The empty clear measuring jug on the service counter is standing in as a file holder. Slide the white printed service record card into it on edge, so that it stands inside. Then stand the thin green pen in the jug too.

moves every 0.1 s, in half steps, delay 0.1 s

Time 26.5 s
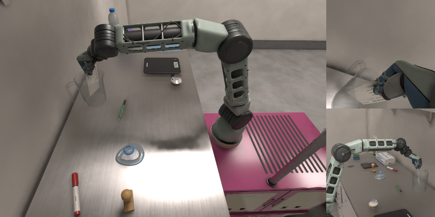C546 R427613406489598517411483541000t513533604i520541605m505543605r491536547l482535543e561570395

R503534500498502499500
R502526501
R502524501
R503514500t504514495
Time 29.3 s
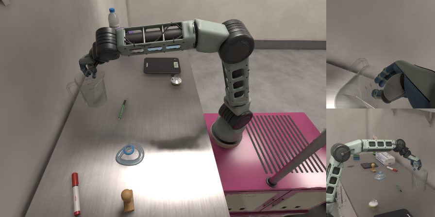C546 R429612405491598517411484542012t513526605i520552606m505552605r492534555l482533550e562570395

R503478500
R503492500
hold
hold
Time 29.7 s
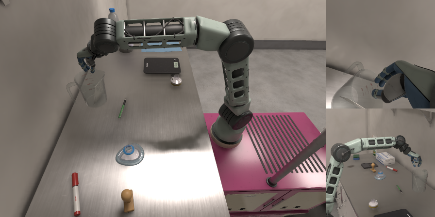C546 R429607405491598517411484542012t513527605i520552606m505552605r492534555l482533550e562570396

Rt500499500i500502500
Rt500492502i500511502m499495497
Rt500478502i498524502m499485480
Rt500469499i495530499m500484465
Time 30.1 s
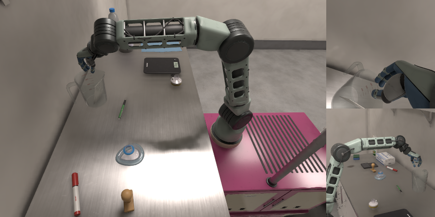C546 R429607405491598517411484542016t513525605i520555606m505550604r492534555l482533550e562570396

Rt500472497i496525496m501493466
Ri495514496m501499481
Rt500492498
Rm500500496
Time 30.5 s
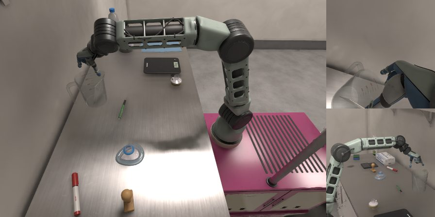C546 R429607405491598517411484542053t512494605i516585605m505536568r492534555l482533550e562570396

Rm500501497
R517498501494496501500t500507501i499492500
R544500503486488501500t500510498i499488495
R567502506476482501500t500512493i500488492
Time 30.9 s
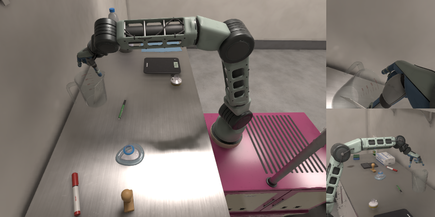C546 R430607405490598515410485541057t513492604i513586605m505537562r492534555l482533550e563569397

R577508507472480500500t500512487i501489487
R579520508472478500500t500511488i501490491
R579534508469478500500t501512493i501490495
R565552507472480500500t501511497i501491499
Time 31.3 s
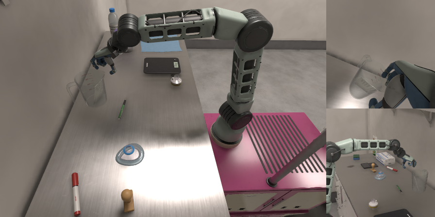C546 R446610406489599494405491530031t513508593i513568592m505537562r492534555l482533550e581563406

R552566506476482498500t500505499i500495500
R537576505480486496500t500502500i500495500
R526582503483488499500
R519586502486490499500t500501500i500498500
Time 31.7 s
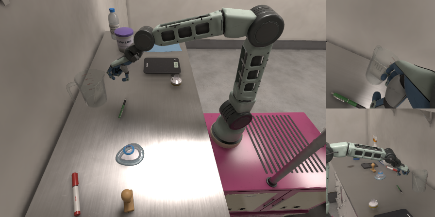C546 R457624406492596474402497518018t513517590i514560591m505537562r492534555l482533550e589562411

R513588503488492498500t501503500
R509578502491494498500t500500499i500499500
R506560499493494499500t500503499i500496499m500500499r500500499l500500499
R504538501496496499500t500501500i500499500m499500500r501500500l501500500
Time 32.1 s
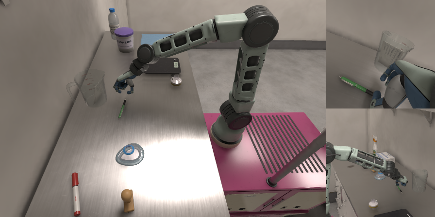C546 R460641406495594466401499512015t514519591i514558591m505537562r492534555l482533550e585563411

R503516500t500504500i500497499m500500499r500500499l500500499
Rt500501501i499502501m500500501r500500501l500500501
hold
hold
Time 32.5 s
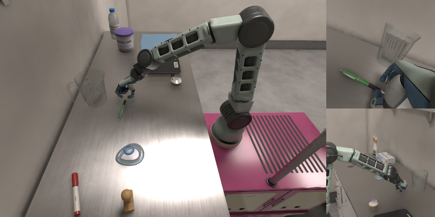C546 R460648406496593463401500510011t514522590i514555591m505537562r492534555l482533549e582563411

Ri500501500
hold
R501496498
hold
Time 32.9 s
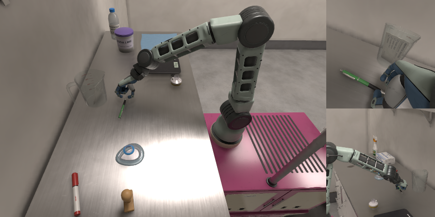C546 R460648406496593463401500510013t514521591i514558592m505537563r492534556l482533550e583563411

R501498498
hold
hold
R499514502
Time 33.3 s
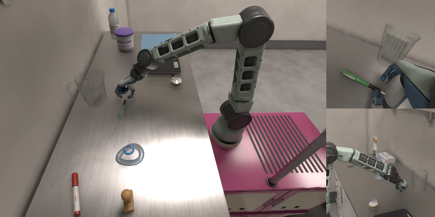C546 R460648406496593463401500510013t514521591i514558592m505537563r492534556l482533550e582563411

R495528503
R495528503
R499522502
R502518501
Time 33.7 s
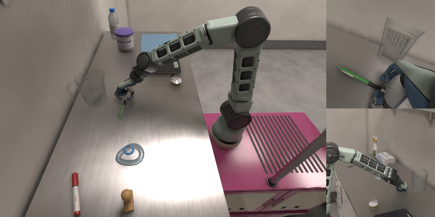C546 R459652407496593463401500510013t514521591i514558592m505537563r492534556l482533550e579564411

R503516500
R501508498
hold
hold
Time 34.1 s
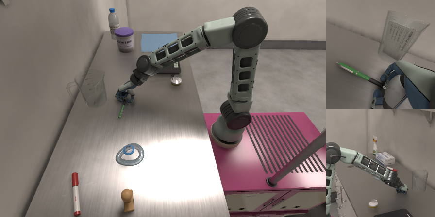C546 R459656407496593463401500510013t514521590i514558592m505537563r492534556l482533550e578564411

Rt500505500i500495500
hold
Ri500495500
Rt500502500i501495500
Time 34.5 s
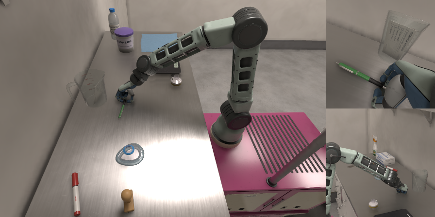C546 R459656407496593463401500510008t514524590i515554592m505537563r492534556l482533550e578564411

Ri501495500
Rt500502500i501495500
Rt500503500i500495500
Ri500495500
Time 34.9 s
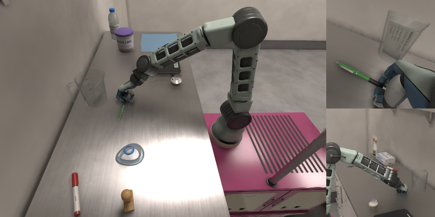C546 R459656407496593463401500510003t515527590i516549592m505537563r492534556l482533550e577564411

Rt500501500i500497500
Rt500502499i501497498m500500499r500500499l500500499
Rt500505497i501495496m500500497r500500497l501500498
R503500500t501508496i502493495
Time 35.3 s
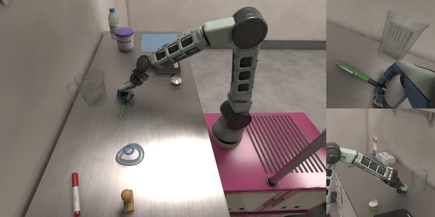C546 R459656407496593463401500510001t515528590i516546592m505537562r492534556l482533550e577564411

Rt501506498i501495497m500500497r500500497l501500498
Rt500504499i500496499m500500497l501500498
Rt500503499i499497499r500500498l500500498
Rm500500497r500500498l500500498
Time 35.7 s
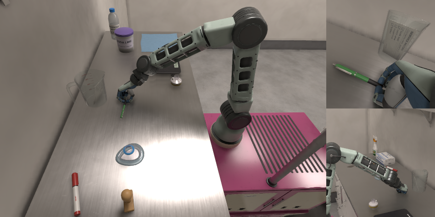C546 R459657407496593463401500510000t515529590i517545591m505537559r492534553l483533548e577564411

Rt500504499i500496498r500500498l500500498
Rt500505498i501495497m500500497r500500498
Rt500506498i501494497r500500498l500501498
Rm500501498r500501498
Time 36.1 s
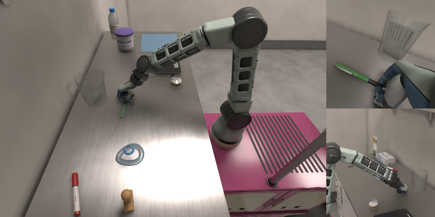C546 R459657407496593463401500510000t515529590i516545591m505537555r492534550l482533545e577564411

Rt501507497i502493496
R501494498t501508497m500501499l500501499
R501486498i501492496r499501499
R501472498t501506497i498494497
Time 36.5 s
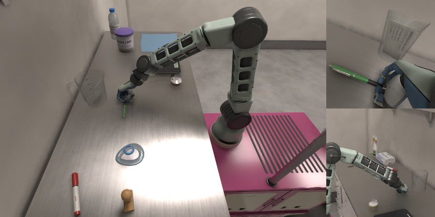C546 R459657407496593463401500510000t515529590i518545591m505538553r492534548l482534544e578564411

R503458500t501504498i497496498l500501500
R503450500t502504498m500500501r500501500
R503450500i500497498l500500501
R501464498r500500501
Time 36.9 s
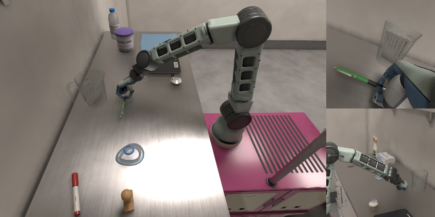C546 R459649407496593463401500510000t515528590i516545592m505538553r491535547l482535543e581563411

R501482498
hold
hold
R501460498503498500500
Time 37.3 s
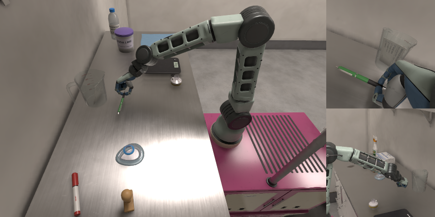C546 R459644407496593463401500510001t515528590i516545592m505538554r491535548l482535544e583563411

R500422500506494499500
R500400500507492501500
R497392497510490500500
R495386496512488502500
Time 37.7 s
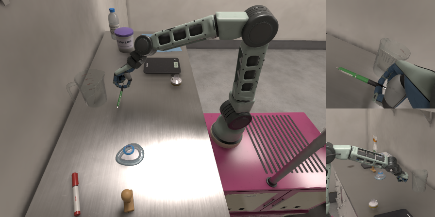C546 R458631407498594466400500507000t515529590i516545592m505538554r491535548l482535544e586562411

R493386496513486503500
R486396499519480505500
R478408498523476506500
R474430497525474508500
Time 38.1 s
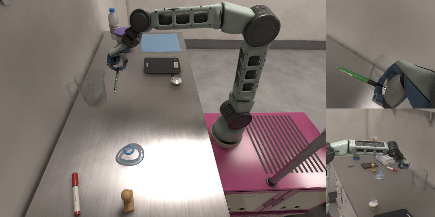C546 R456607407499597477400498495000t515529590i516545592m505538554r491535548l482535544e586562411

R471452497525474510500
R470470499525474510500
R470478499525474510500
R470482499525474513500
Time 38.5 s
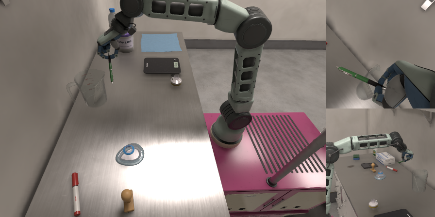C546 R450596407496600493403494477000t515529590i516545592m505538554r491535548l482535544e579564410

R472482500525474513500
R472482500525474510500
R472482500525474510500
R470482499524474512500e472508490
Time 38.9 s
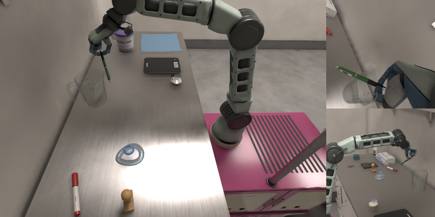C546 R442592408486598513411493455000t515529590i516545592m505538554r491535548l482535544e573565409

R472482500524474512500
R473484498525474513500
R470486501523472516500
R470488501520472519500
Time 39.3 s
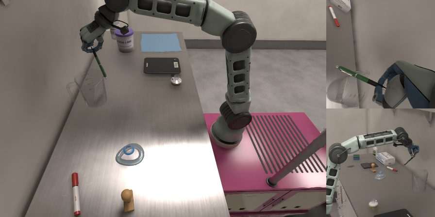C546 R435589409473593527423496437000t515529590i516545592m505538554r491535548l482535544e568567408

R473492501518474520500t500504498i501496498m500499501
R475492502516474521500
R475492502515474523500
R473492504514474524500
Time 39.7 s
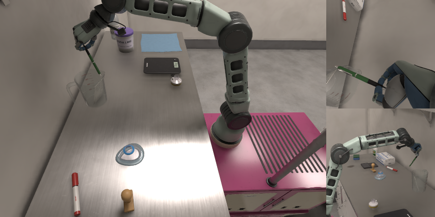C546 R427587409454583532438496422000t515529590i516545592m505537554r491535548l482535544e565568409

R473494501514474524500
R475494502515474523500
R476494504513476521500
R481494505510480516500
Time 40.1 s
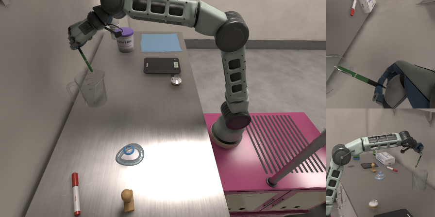C546 R420586410435570529456496411000t515529590i516545592m505537555r491535548l482535544e563568412

R487496503507486511500
hold
R501496498500498503500
hold
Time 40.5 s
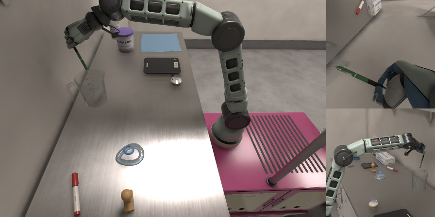C546 R417585410426562525466497406000t515529590i516545592m505537555r491535548l482535544e561569414

hold
R503534500503500505500
R502574501507500514500
R500594503506500518500
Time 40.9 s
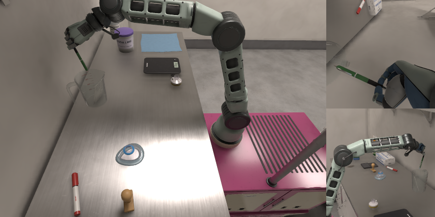C546 R416588410425561525466497406000t515529590i516545592m505537555r491535548l482535544e562569415

R502602501506500518500
R503598503507500516500
R503586503506500515500t500504499
R503552503504500511500
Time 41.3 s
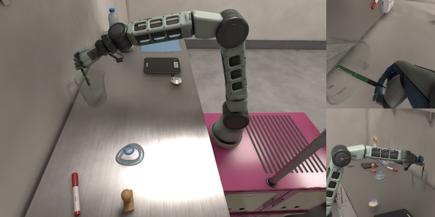C546 R416609411417549528466497406000t515529590i516545592m505537555r491535548l482535544e565568418

R502526501
R501512498
R500518497501500498500e493504515
R498524496e492508545
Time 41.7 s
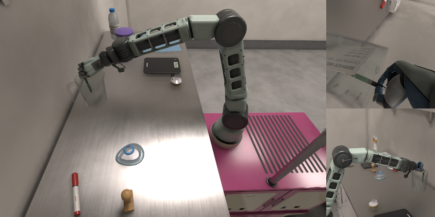C546 R416618411415544529467497406000t515529590i516545592m505537555r491535548l482535544e564568421

R502514501500500503500e497512570
R506504502e499514580
R504510498e492520582
R502512494e488526584
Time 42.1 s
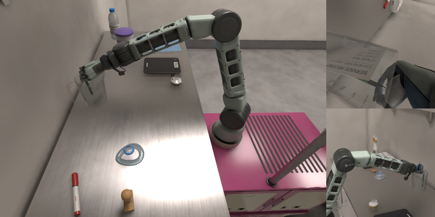C546 R416622411415544530466498406000t515529590i516545592m505537555r491535548l482535544e563571434

R504502498e492524569
R503494500497498497500e501498493
R503496497495498491500e505478429
R504494493494500485500e501478420
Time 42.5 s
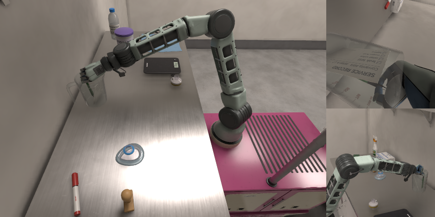C546 R416624412415545529467497406000t515529590i516545592m505537555r491535548l482535544e561574444

R503498500494500482500
R503502500494500482500
R503504500496502483500
R501504498496500483500
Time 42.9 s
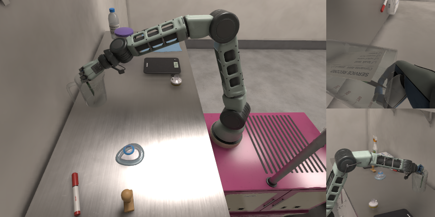C546 R416624411421555526467497406000t515529590i516545592m505537555r491535548l482535544e561571431

R501504498494500485500
hold
R503498500500500497500
hold
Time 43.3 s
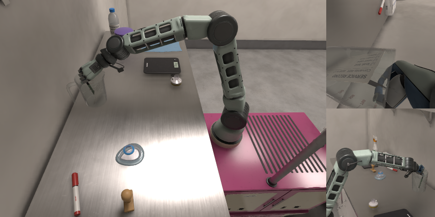C546 R416626411428565524466497406000t515529590i516545592m505537555r491535548l482535544e559571428

R501496498
Rt501503499i500497499
Rt500501499i500499499
Rt500499500i500501500
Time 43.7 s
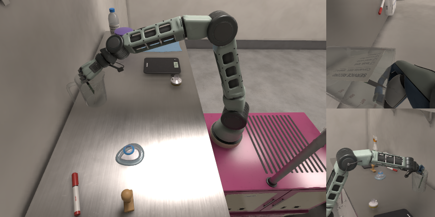C546 R416626411428565525466498406000t515529590i516545592m505537555r491535548l482535544e559571427

Rt500498500i500502500
Rt500497500i500503500
Rt500496500i500503500
Rt500499500i499505500m500500503r500500502l500499502
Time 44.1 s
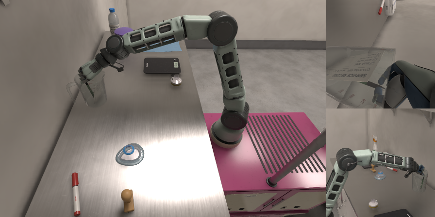C546 R416626411428565525466498406003t515527590i516548592m505537555r491535548l482535544e559571427

Rt500501500m500500505r500500503
R503494500m500500505r500499503
R504468498m500500504r500500503l501498503
R504436498m500500502l501499503
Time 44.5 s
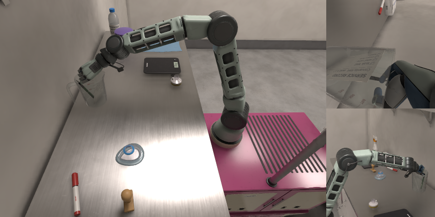C546 R416626411428565525466498406006t514526590i515552592m505537558r491535551l481534546e559571427

R510414498498500496500m500500502r500500502l501499502
R518406500496500489500l500500501
R537412499494500482500r500500501l500500501
R551430501490500474500r500500501
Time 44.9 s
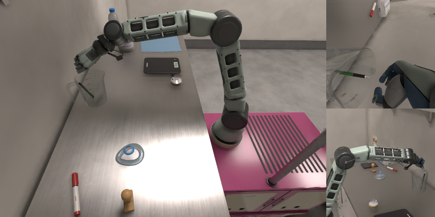C546 R417612411430567524466498406006t514526590i515553592m505537562r492535554l482532549e562570423

R556442502489500470500
R551450501490500471500r500499501l500500501
R543460499493500476500
R531470500496500483500
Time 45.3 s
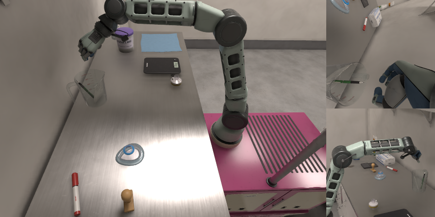C546 R429597411446582518465498406006t514526590i515553592m505537562r492534555l482532550e565568421

R516484500496500492500
hold
hold
hold
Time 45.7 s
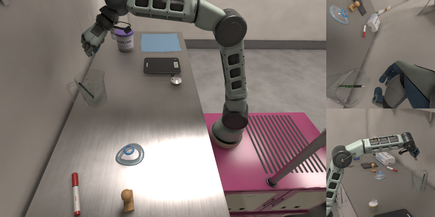C546 R433594411453587516465498406006t514526590i515553592m505537562r492534555l482532550e565568421

R504496498
hold
hold
hold
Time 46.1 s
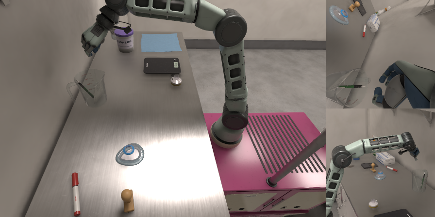C546 R434593411453587516465498406006t514526590i515553592m505537562r492534555l482532550e565568421

hold
hold
hold
hold
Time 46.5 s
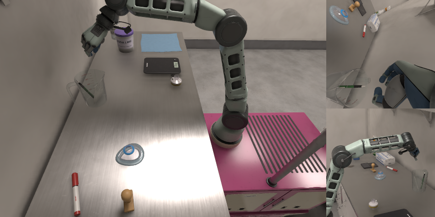C546 R434593411453587516465498406006t514526590i515553592m505537562r492534555l482532550e565568421

hold
hold
hold
hold
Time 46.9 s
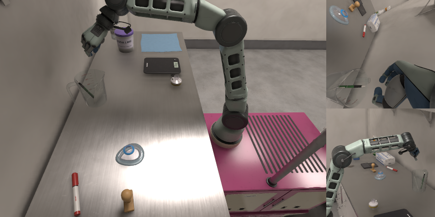C546 R434593411453587516465498406006t514526590i515553592m505537562r492534555l482532550e565568421

hold
hold
hold
hold
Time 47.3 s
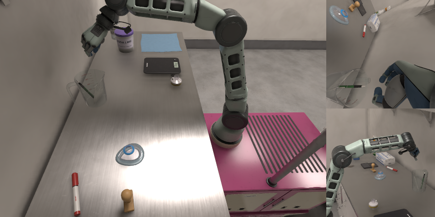C546 R434593411453587516465498406006t514526590i515553592m505537562r492534555l482532550e565568421

done
